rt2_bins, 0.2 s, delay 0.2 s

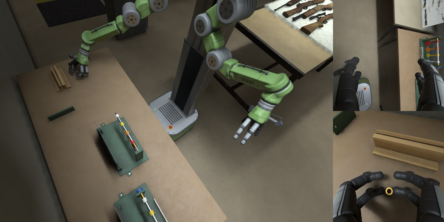R 652 -378 14, 64 18 -74, 26 -96 0, 19, tips 19 -17 130, 18 18 130, -18 18 131, -18 -17 130. L 218 588 261, 43 27 -86, 90 -13 41, 126, tips 18 74 147, 18 -74 147, -18 -74 147, -18 74 147. Base. Camera 758 541 948, -40 -33 -86, -78 62 12

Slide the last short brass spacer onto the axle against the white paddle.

0 128 128 128 128 128 128 242 128 130 128 128 126 128 128 126 128 128 130 128 128 128 128 128 128 128 0 128 128 128 128 128 128 128 128 128 128 128 128 128 128 128
